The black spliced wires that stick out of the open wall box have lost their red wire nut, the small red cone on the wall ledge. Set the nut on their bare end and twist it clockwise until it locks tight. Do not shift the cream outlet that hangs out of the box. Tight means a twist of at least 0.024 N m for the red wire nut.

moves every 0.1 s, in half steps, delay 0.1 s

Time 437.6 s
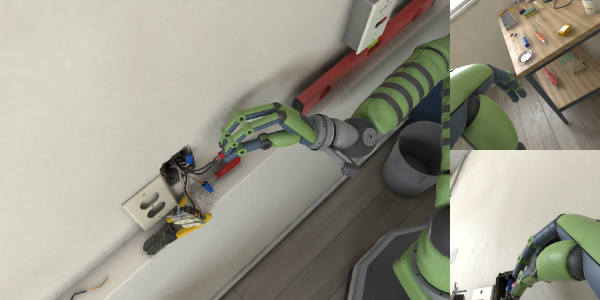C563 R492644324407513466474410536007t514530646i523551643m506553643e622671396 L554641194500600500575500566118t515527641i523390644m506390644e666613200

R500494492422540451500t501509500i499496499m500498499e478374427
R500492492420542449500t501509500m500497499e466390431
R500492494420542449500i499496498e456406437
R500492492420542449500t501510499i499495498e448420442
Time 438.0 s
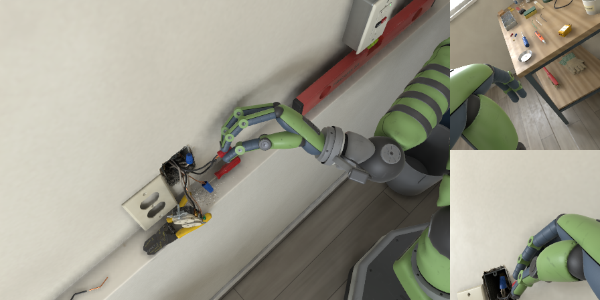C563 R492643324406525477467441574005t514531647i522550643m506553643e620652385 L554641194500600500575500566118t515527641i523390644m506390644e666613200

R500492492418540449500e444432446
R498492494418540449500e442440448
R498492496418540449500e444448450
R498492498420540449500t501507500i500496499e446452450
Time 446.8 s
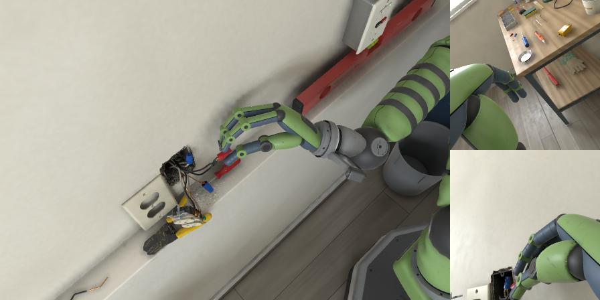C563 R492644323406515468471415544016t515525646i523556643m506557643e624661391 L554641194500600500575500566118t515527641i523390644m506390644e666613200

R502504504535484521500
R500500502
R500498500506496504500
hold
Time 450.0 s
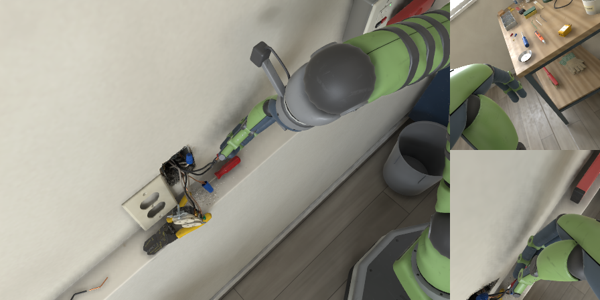C563 R491643323430565470529564571003t515533646i523551643m506552644e599628362 L554641194500600500575500566118t515527641i523390644m506390644e666613200

R502498498506496504500t500501500i500499500m500499500
R504498498514492508500t500499500i500501500m500501500
R504500496526488515500t500499500i500501500m500502500
R506502496545478526500t500498500i500502499
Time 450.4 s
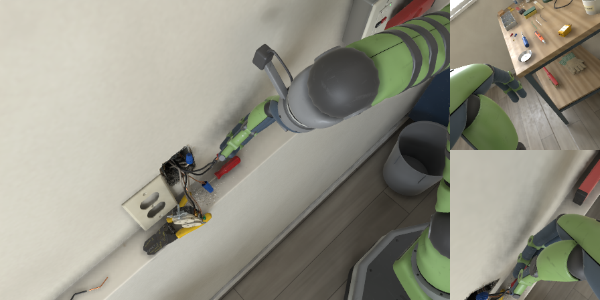C563 R491643323429564471526562575006t515532646i523553644m506553644e600628362 L554641194500600500575500566118t515527641i523390644m506390644e666613200

R506504494563470538500t500497500i500502499m500503499
R508504494575464544500t500496500i500504500m500504500
R510504494578460549500t500496500i500502500m500502500e549532542
R510504496580460549500e551538546
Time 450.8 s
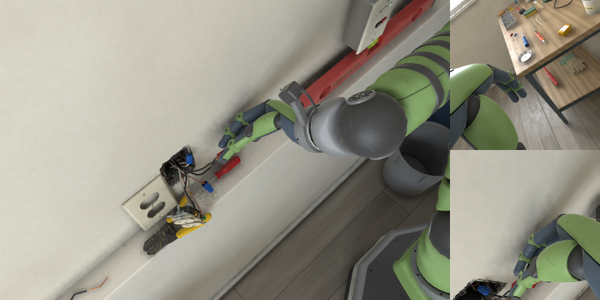C563 R491643323421558480502536593013t515528646i523556643m506557644e605630366 L554641194500600500575500566118t515527641i523390644m506390644e666613200

R510506496580460551500t500499500i500499500e552542548
R508506498580460551500t500499500e557544546
R508508498580460551500e559548546
R508508498582458551500t500499500i500501500e556556548
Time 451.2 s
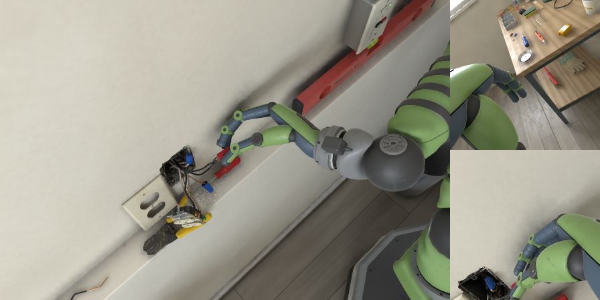C563 R491644323411543483477490597014t515527646i523556643m506557644e613636373 L554641194500600500575500566118t515527641i523390644m506390644e666613200

R508508500582458549500e554564550
R506508500580460549500e546574556
R506506500578460549500e530596567
R506506502578460549500e515618577
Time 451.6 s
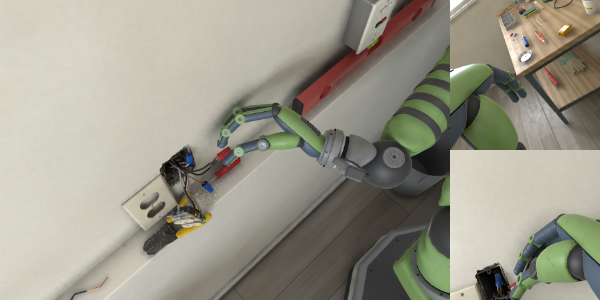C563 R492644324406527479467443575015t515526646i523557643m506557644e622646381 L554641194500600500575500566118t515527641i523390644m506390644e666613200

R504506502576460549500
R504506504571464542500e497642576
R502508504561470538500
R502504504543480525500
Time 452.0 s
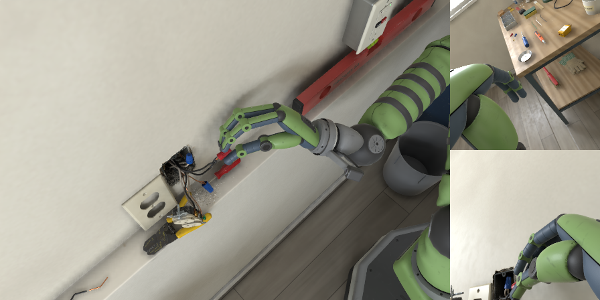C563 R492645323407514467473412538015t515526646i523557643m506557644e624664392 L554641194500600500575500566118t515527641i523390644m506390644e666613200

R500502502
hold
hold
hold
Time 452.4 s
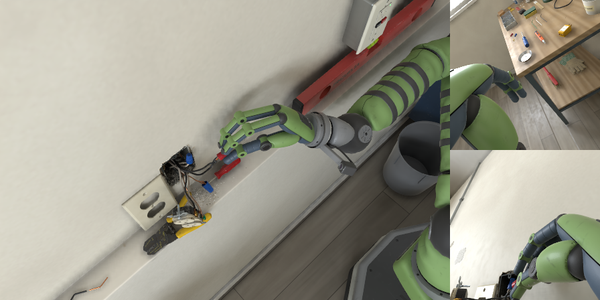C563 R492645323408512462479405523015t515526646i523557643m506557644e622677398 L554641194500600500575500566118t515527641i523390644m506390644e666613200

hold
hold
R502496500500498502500t500502500i500499500m500498500
R502496500498500500500t500505500i500496501m500495500
R502496500488504494500m500495500
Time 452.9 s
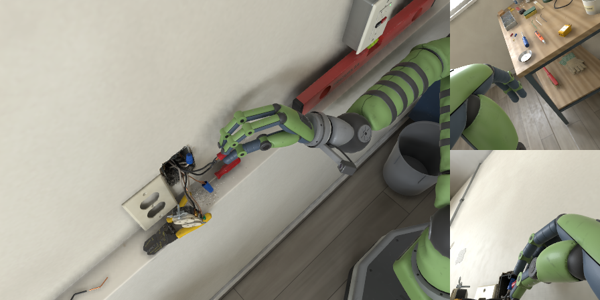C563 R492645324408511462479405523014t515527646i523556643m506555644e622677398 L554641194500600500575500566118t515527641i523390644m506390644e666613200

R502494496474512485500t500504500i500495500m500495500
R502492494455522472500t500502500i500499499m500500499
R502492492439530464500t501506500i499498498m500499499e506368436
R502492492429536456500t501507500i499498498e496364426
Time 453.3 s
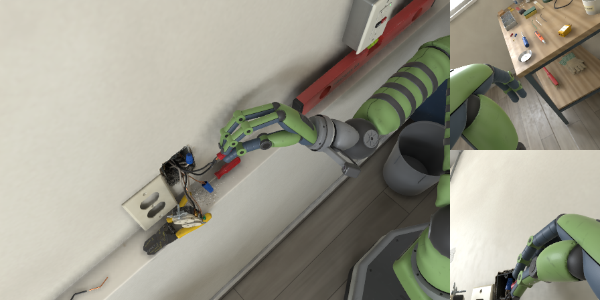C563 R492644324407514466473412539007t514529646i523552643m506552644e623670395 L554641194500600500575500566118t515527641i523390644m506390644e666613200

R502494492425540454500t501509500i499497499e484376425
R500494492422540451500t501509500i500496499m499498499e472392429
R500494492422542449500t501510499m499497498e462408435
R500492494420542449500i499496498e452422440
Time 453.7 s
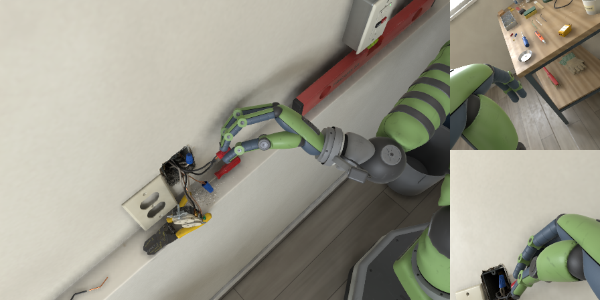C563 R492644324406526477466444576005t514531647i523551643m506552643e622650384 L554641194500600500575500566118t515527641i523390644m506390644e666613200

R498492494420542449500t501510499i499495498m500497499e446432444
R498492494420540449500t501510499m500497499e444440448
R498492496418540449500e444448450
R496492498418540449500t501510499i499494498m500496499e444454452
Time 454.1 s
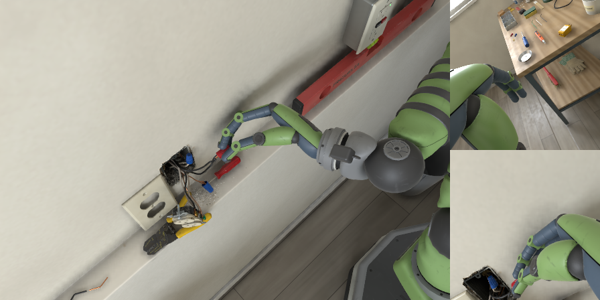C563 R492644323411543483477491597003t514533646i523551643m506551643e614639375 L554641194500600500575500566118t515527641i523390644m506390644e666613200

R496492500418540449500e444460452
R496492500420540449500e445464454
R494492502420540449500t501508500i498495498m500498499
R496492504427536454500t501506500i499496499
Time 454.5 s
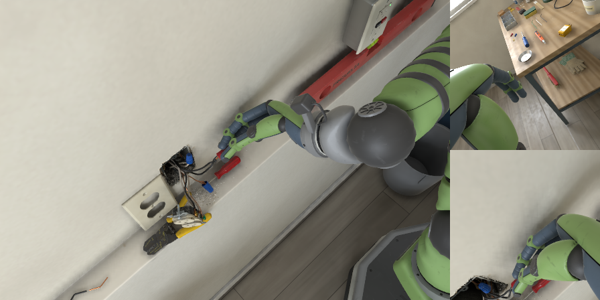C563 R491643323421558479503538592002t514533646i524551643m506550643e606632368 L554641194500600500575500566118t515527641i523390644m506390644e666613200

R496492504437530462500t501505500
R498494502457520475500t501507500
hold
Rt501506500
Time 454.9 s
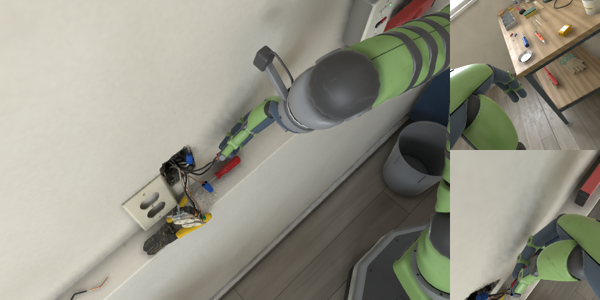C563 R491643323430565470527563573002t514533646i524551644m506550643e600629363 L554641194500600500575500566118t515527641i523390644m506390644e666613200

R502498498498502498500t501505500m500498500
hold
hold
R502498498502500502500t501505500i499496499
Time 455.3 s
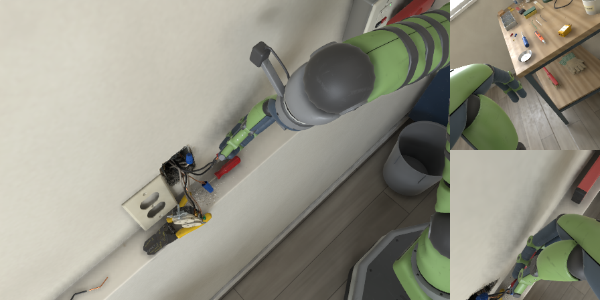C563 R491643323430565470529564571003t514533646i524551644m505550644e599628362 L554641194500600500575500566118t515527641i523390644m506390644e666613200

R502498498506498504500t501501500i499499499m501501499
R504498498514492508500t501495501i499503500m501504500
R504500496526488515500t500493500i500505500m500506500
R506502496545478528500t500493500i500504500
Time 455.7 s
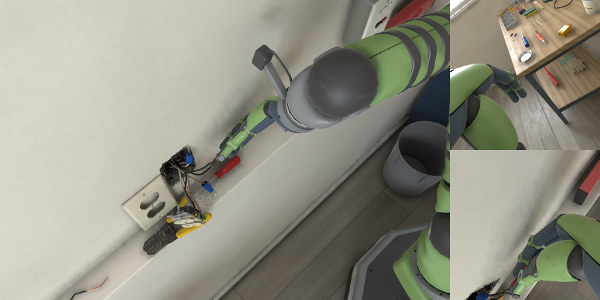C563 R491643323429564471525561575008t515530647i523554644m506553644e600628362 L554641194500600500575500566118t515527641i523390644m506390644e666613200

R506504496561470538500t500496500i500503500m500504500
R510504494575464546500t500499500i500501500m500501500e543528539
R510502494578460549500e547534544
R510504494580460549500e551538546
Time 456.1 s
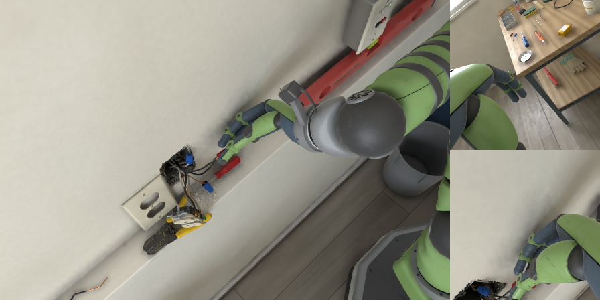C563 R491644323421558479502536593017t515525646i523557644m506557644e605631366 L554641194500600500575500566118t515527641i523390644m506390644e666613200

R510506496580460549500e555540546
R508506496580460551500e557544546
R508506498582460551500e559548546
R508508500582460551500e556556548
